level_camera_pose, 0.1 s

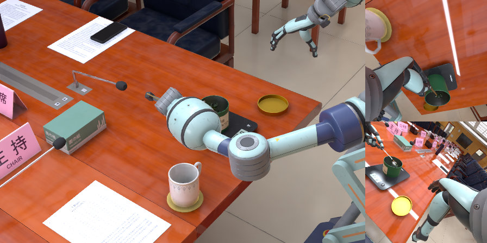R 309 1076 1661, 1 100 0, -92 1 40, 96, tips 15 -21 117, 21 115 119, 4 116 120, -13 115 117. L -15 1161 1449, 43 33 84, 2 -94 35, 0, tips 16 -40 124, 17 -52 125, 7 -45 63, -10 -44 56. Camera 2041, -3 63 78, 100 5 0
R577769665501600500408501540096t500500500i500500500m500500500r500500500 L496790612543533584502406535000t500500500i500500500m500500500r500500500

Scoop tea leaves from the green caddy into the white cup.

Rt500499500r500499501 L495789611547528584501405531000t503482493i504519491
